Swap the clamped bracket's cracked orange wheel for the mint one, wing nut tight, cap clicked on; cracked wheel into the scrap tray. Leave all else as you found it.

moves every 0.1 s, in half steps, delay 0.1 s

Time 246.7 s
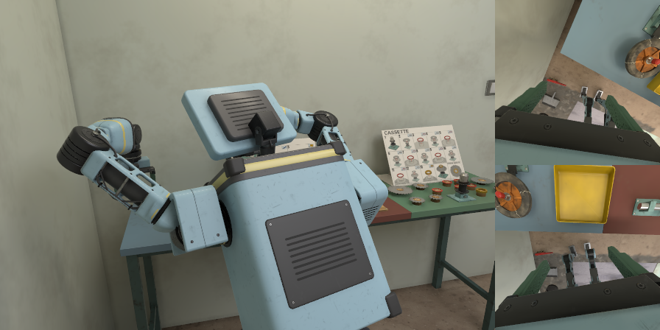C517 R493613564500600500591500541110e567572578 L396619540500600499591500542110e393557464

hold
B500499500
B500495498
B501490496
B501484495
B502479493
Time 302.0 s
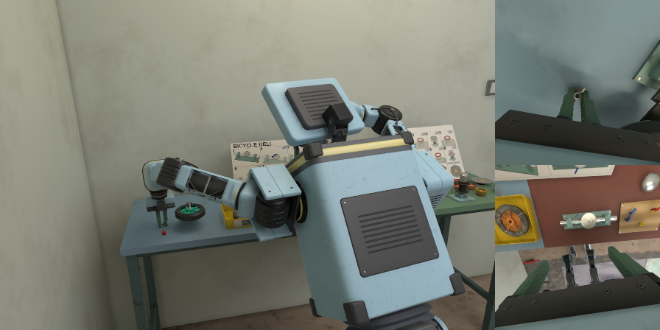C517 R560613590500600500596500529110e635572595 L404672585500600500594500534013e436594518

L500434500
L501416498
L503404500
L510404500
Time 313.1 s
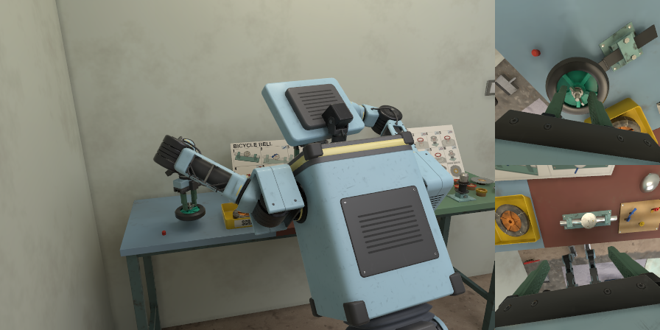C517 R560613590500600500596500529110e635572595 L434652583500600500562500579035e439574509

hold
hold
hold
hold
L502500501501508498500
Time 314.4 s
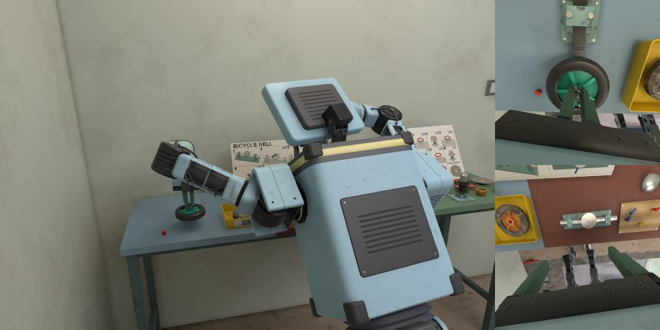C517 R560613590500600500596500529110e635572595 L434652583500600500599500489013e436579508

L500500500502600501500
L502500501500594500500
L500500500500500500500
hold
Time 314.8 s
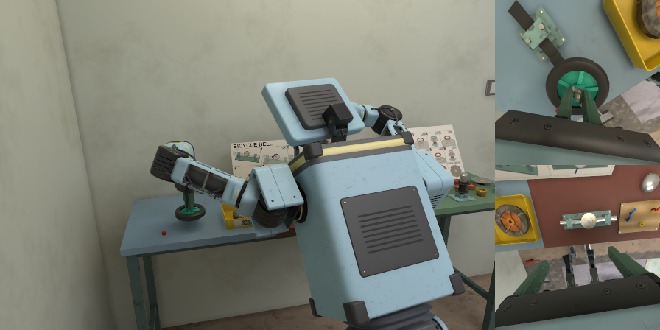C517 R560613590500600500596500529110e635572595 L434652583500600500570500428019e435581507

hold
hold
hold
L500500500500506500518
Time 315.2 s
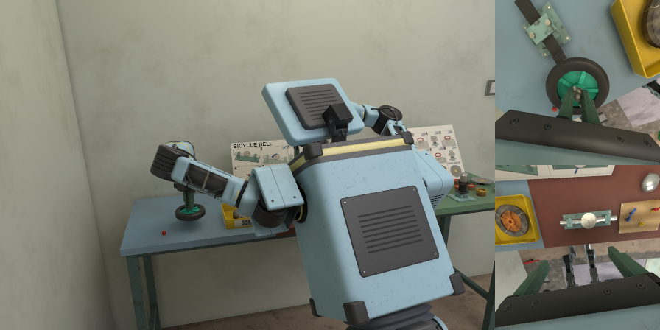C517 R560613590500600500596500529110e635572595 L434652583500600500581500441014e435581507

hold
hold
hold
hold
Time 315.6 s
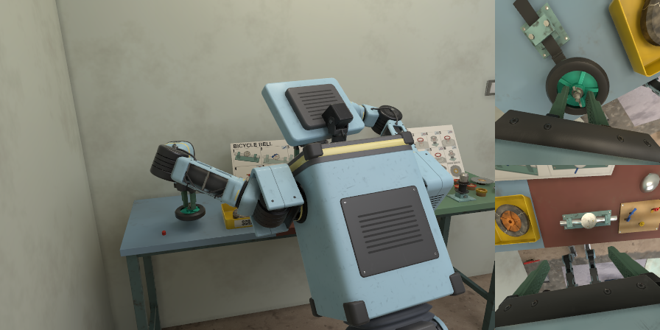C517 R560613590500600500596500529110e635572595 L434652583500600500580500440032e435581507

L500482500
L500454500
L492446494500492500500
L479460488500480500500
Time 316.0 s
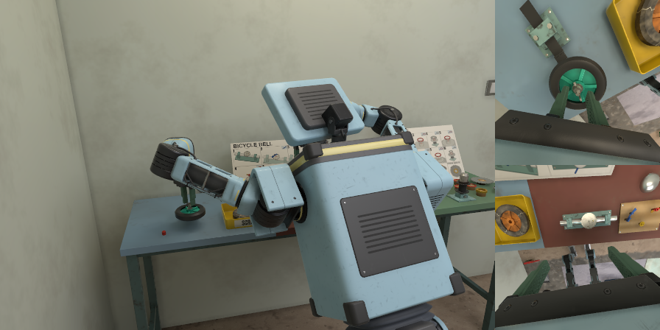C517 R560613590500600500596500529110e635572595 L433644582500600500581500441032e436578506

L467480481500470500500
L462492478500466500500
L460498477500464500500
L460500477500464500500
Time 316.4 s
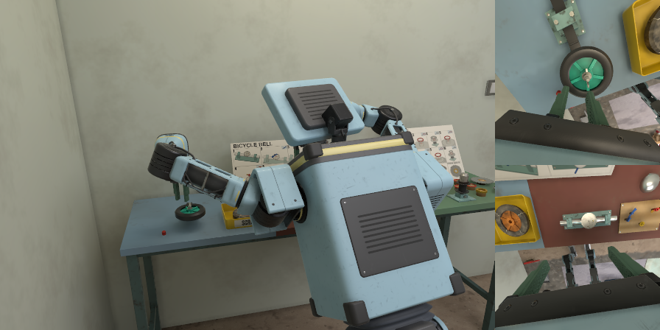C517 R560613590500600500596500529110e635572595 L427642579500600500591500459032e435578503

L460500477500466500500
L460500477498466499500
L460502477498464499500
L462502478500464500500
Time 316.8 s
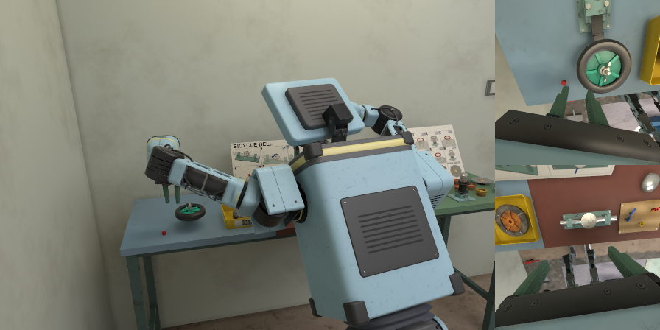C517 R560613590500600500596500529110e635572595 L417642573501600500599499487032e433579498

L463504479500466500500
L468510482500466500500
L473532486500472500500
L476560488499484502500
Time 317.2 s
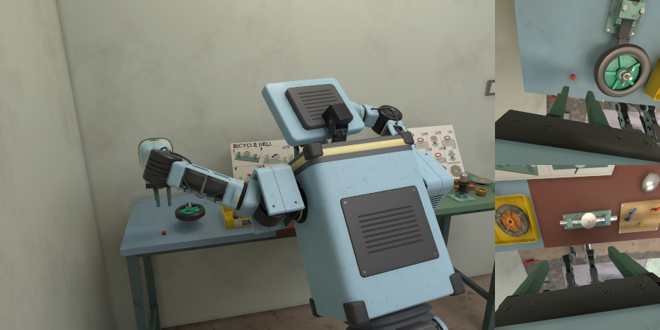C517 R560613590500600500596500529110e635572595 L410645569500600500599500511032e432581496

L484578491499492502500
L493584495500498500500
L498572499
L500552500
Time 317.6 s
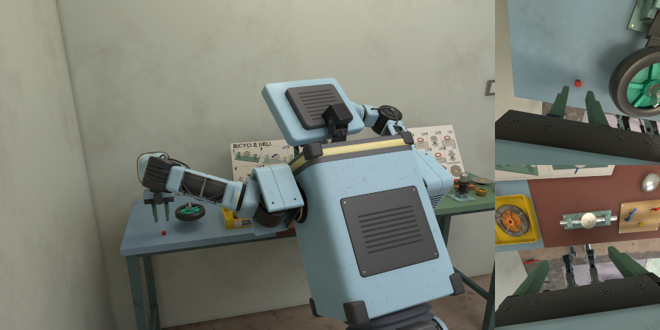C517 R560613590500600500596500529110e635572595 L408660568500600500599500515032e431586496

L502530501
L502512501
hold
hold
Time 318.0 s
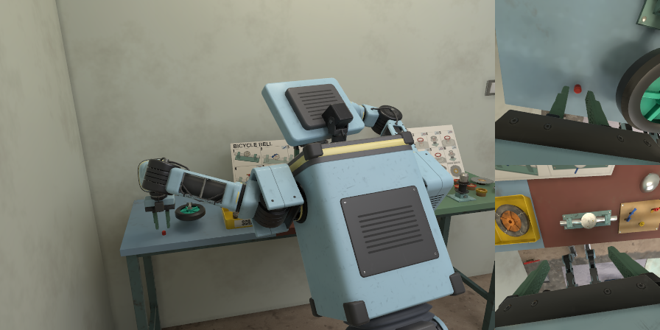C517 R560613590500600500596500529110e635572595 L408666568500600500599500514032e430588498

hold
L501512498500496500500
L502526497500494500500
L502530497
L501524498
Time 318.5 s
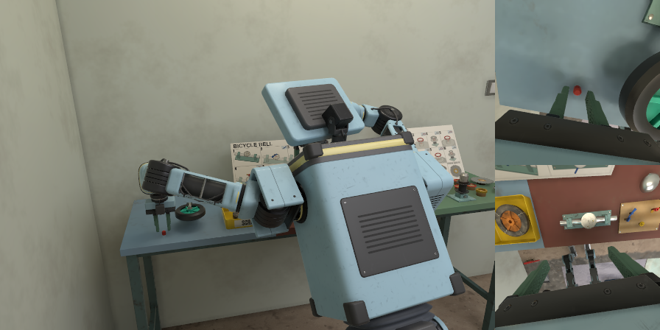C517 R560613590500600500596500529110e635572595 L409670567500600500599500517032e430589498

L498516499
hold
hold
L502500501500500500475
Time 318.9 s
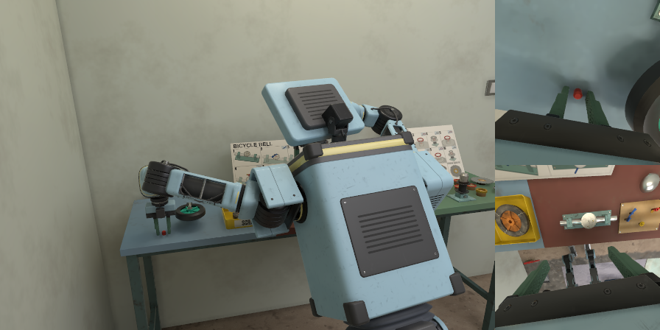C517 R560613590500600500596500529110e635572595 L409672567500600500599500517032e430590498

hold
hold
hold
hold
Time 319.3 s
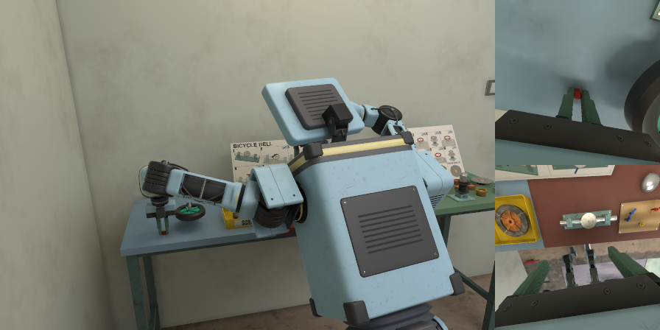C517 R560613590500600500596500529110e635572595 L409672567500600500599500517015e430590498

hold
L498480499500498500500
L498458499
L500432500500496500500
L503414500500494500500
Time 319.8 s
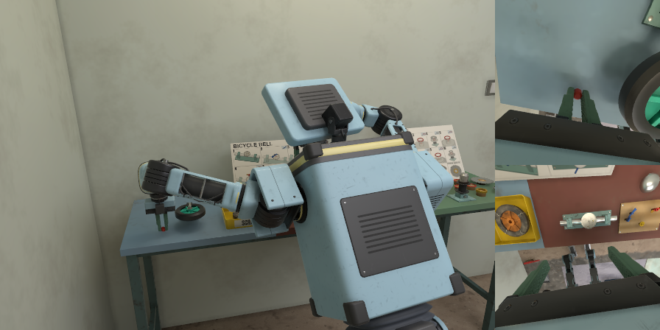C517 R560613590500600500596500529110e635572595 L409666567500600500598500518015e430589497

L504402501500494500500
L511402505500492500500
L534420522498490499500
L558442536498490499500
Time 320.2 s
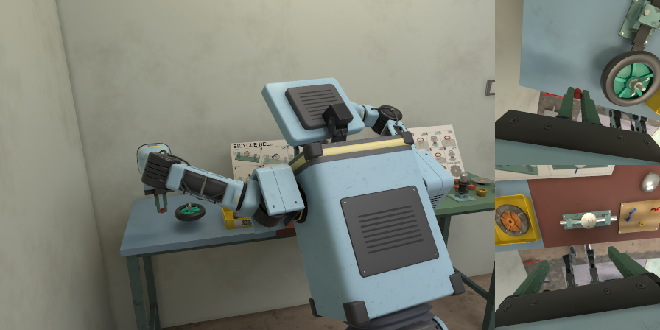C517 R560613590500600500596500529110e635572595 L411646568500600501597500524015e432582494

L575470546500490500500
L582488551500490500500
L577500547500490500500
L561506538500492500500
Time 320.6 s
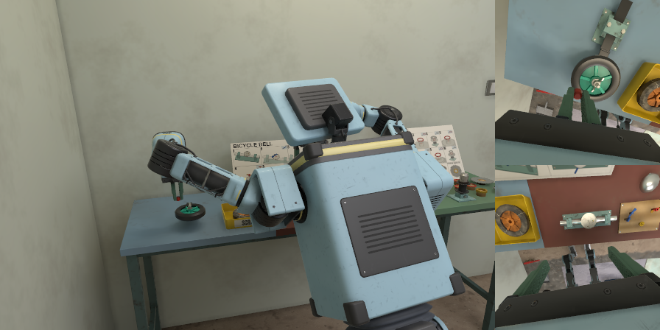C517 R560613590500600500596500529110e635572595 L427640578500600500595500531015e436575501

L539516525
L521522512501498498500
L507518505
hold
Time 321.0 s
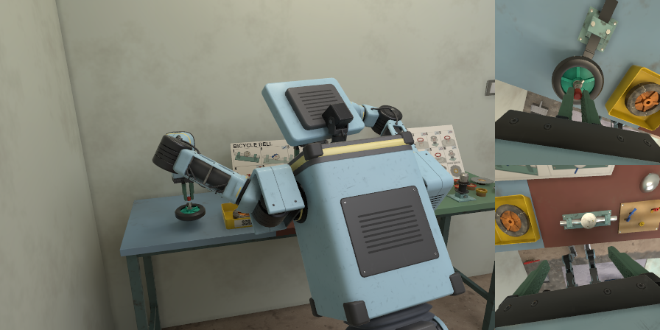C517 R560613590500600500596500529110e635572595 L434643583500600500594500534015e438574507

hold
hold
L501506498
L502512497
L501516498
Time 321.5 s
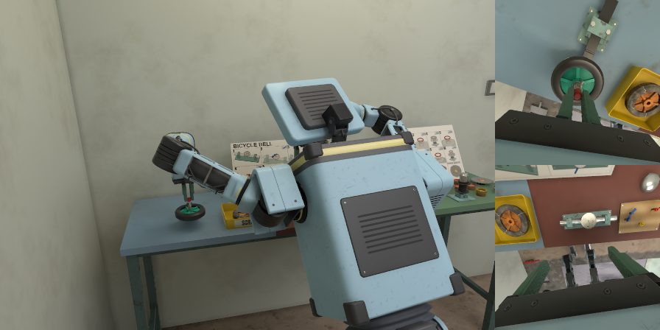C517 R560613590500600500596500529110e635572595 L434644583500600500594500534015e438574507

L500516500
L500518500
L500516500
L500510500
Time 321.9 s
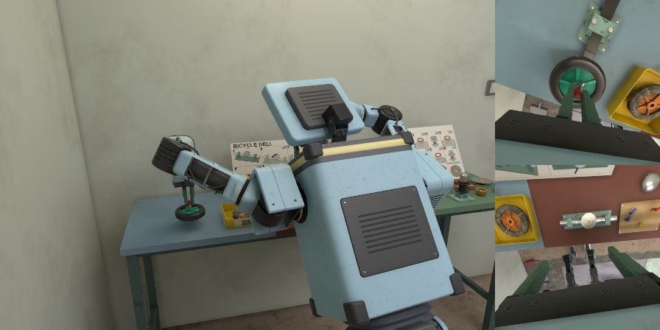C517 R560613590500600500596500529110e635572595 L434647583500600500594500534015e437575507

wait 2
L501504498
L501500498
L501498498
hold
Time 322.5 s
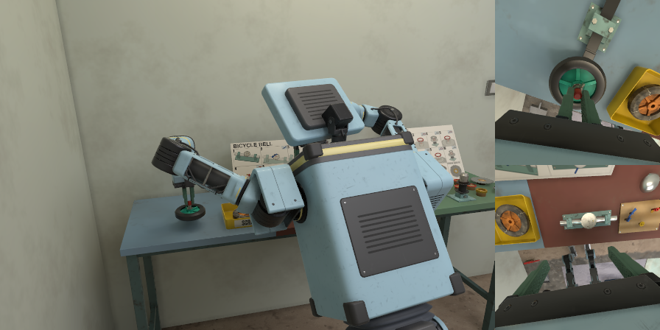C517 R560613591500600500596500529110e635572595 L434647583500600500594500534015e437575507

hold
L501498498498502499521
hold
L501498498500500500500
hold
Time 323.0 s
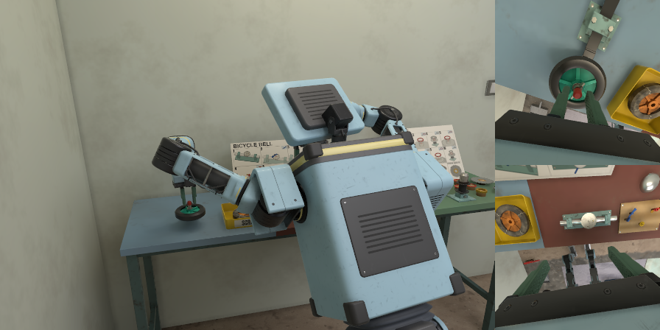C517 R560613590500600500596500529110e635572595 L434647582500600500594500533036e437575508

hold
hold
L499486502
L497460500
L493434500500500500534
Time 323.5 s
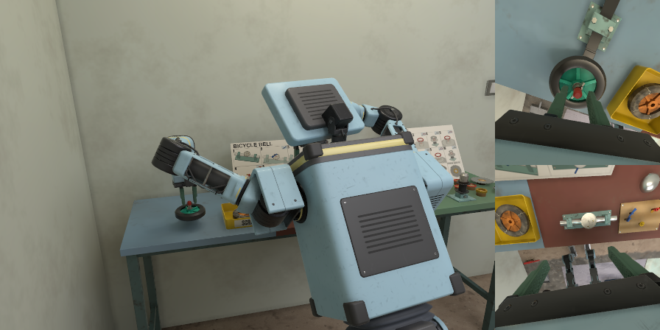C517 R560613590500600500596500529110e635572595 L434646583500600500594500534036e438575507

L485418497
L476416495
L472424495
L476440495
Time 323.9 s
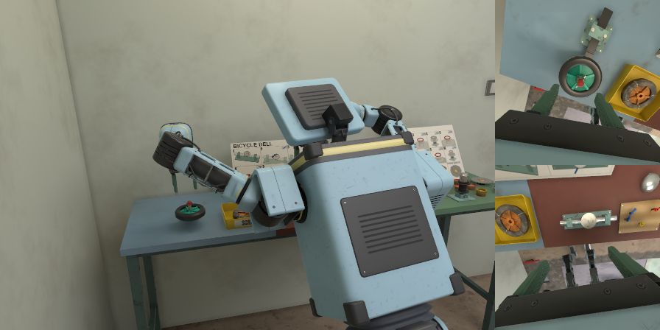C517 R560613590500600500596500529110e635572595 L431630582500600500594500534070e439570506

L482454497
L488472499
L494488498
L498498499
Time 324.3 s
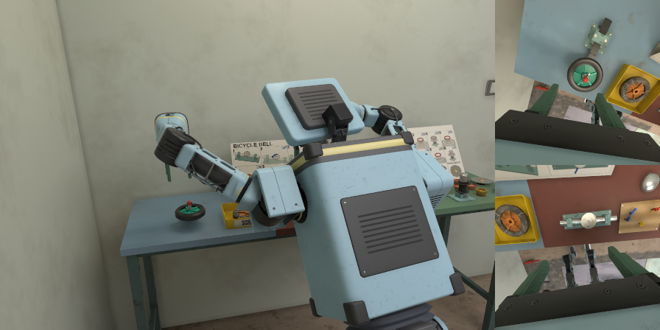C517 R560613590500600500596500529110e635572595 L427620581500600500594500534070e441568506

hold
hold
hold
hold
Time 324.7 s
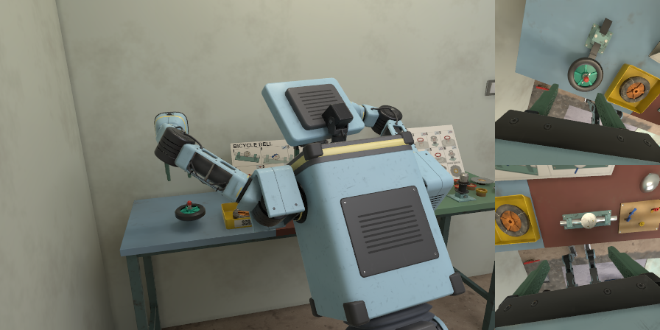C517 R560613590500600500596500529110e635572595 L427619581500600500594500534070e441568506

hold
hold
hold
hold
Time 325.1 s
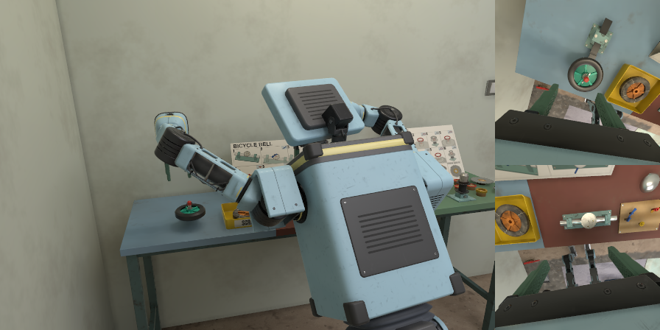C517 R560613590500600500596500529110e635572595 L427619581500600500594500534070e441568506

done
